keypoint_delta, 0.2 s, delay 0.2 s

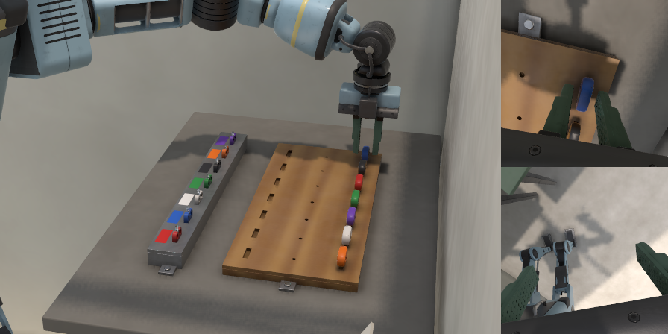R -592 388 814, 0 100 0, -72 0 -70, 110. L 232 672 1470, 0 100 0, 98 0 -21, 26. Base. Camera 720, 1 44 90, 100 -1 0

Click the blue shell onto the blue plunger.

R500500500 L500506500
